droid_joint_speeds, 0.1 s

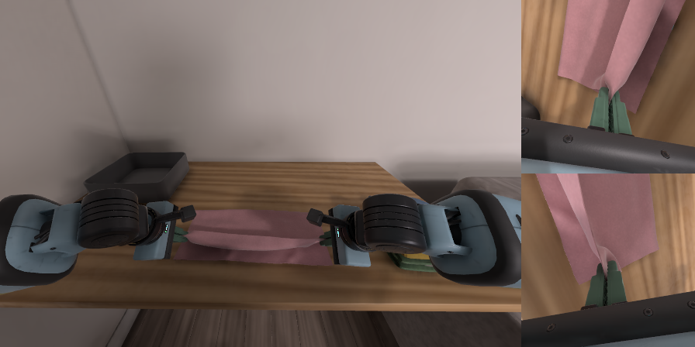R joints 124 49 -88 125 59 -76 -8, 545 -163 814, 53 14 -84, 85 -8 53, 2. L joints 116 54 -78 123 59 -77 -18, 558 203 813, 53 -13 -84, -85 -6 -53, 3. Torso joints 255. Base. Head 0 30. Camera 250 0 1180, 87 0 -50, 0 -100 0

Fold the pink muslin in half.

[-0.07, -0.03, -0.08, 0.11, -0.17, -0.09, 0.14, 1.00, -0.12, 0.06, -0.04, 0.13, -0.15, 0.04, 0.09, 1.00, 0.000, 0.000, 0.000, 0.00, 0.00, 0.00]
